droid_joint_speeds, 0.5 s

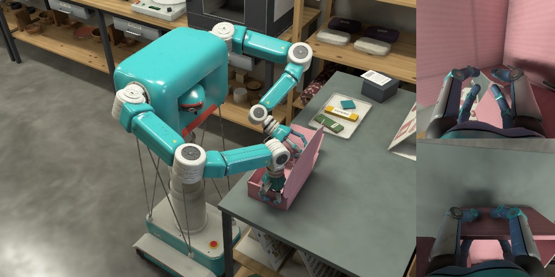R joints 77 31 -77 77 83 -80 -79, 512 -110 38, 0 0 -100, -76 65 0, 32, tips 0 -19 121, 19 0 120, 0 27 121, -26 0 121. L joints 80 35 -101 117 11 -91 163, 500 112 81, 88 4 -48, -31 -72 -62, 32, tips 0 23 123, 22 0 123, 0 -22 123, -23 0 123. Torso joints 424. Base. Camera 1000 -1045 1206, -48 59 -65, 80 59 -6

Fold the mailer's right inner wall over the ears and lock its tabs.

[0.00, 0.00, 0.00, 0.00, 0.00, 0.00, 0.00, 0.87, 0.000, 0.000, 0.000, 0.000, 0.000, 0.000, 0.000, 0.000, 0.000, 0.000, 0.000, 0.000, -0.06, 0.07, 0.20, 0.10, 0.02, -0.08, -0.18, 0.74, 0.000, 0.000, 0.000, 0.000, 0.000, 0.000, 0.000, 0.000, 0.000, 0.000, 0.000, 0.000, -0.002, 0.000, 0.000, 0.000]
